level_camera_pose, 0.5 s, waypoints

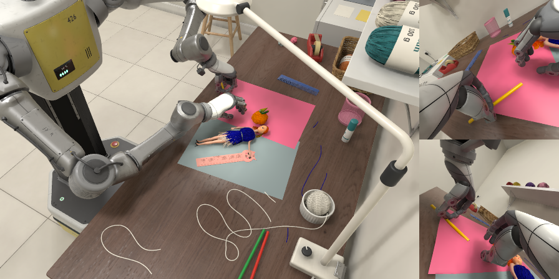R 93 806 832, 50 81 31, 70 -59 41, 23, tips 15 31 135, 25 71 135, 7 70 135, -11 71 132. L 63 823 963, -1 100 0, -99 -1 -15, 0, tips 19 -45 121, 20 -58 124, 7 -48 72, -11 -45 64. Camera 833, 0 76 65, 100 0 0
R523701458550581531570441541023t500500500i500500500m500500500r500500500 L516706491499600500401499485000t500500500i500500500m500500500r500500500

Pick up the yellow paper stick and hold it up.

R523702458550581530570442541043t496480502i500499500r500501500 L515706494499600500401499485000t500498499i500503499
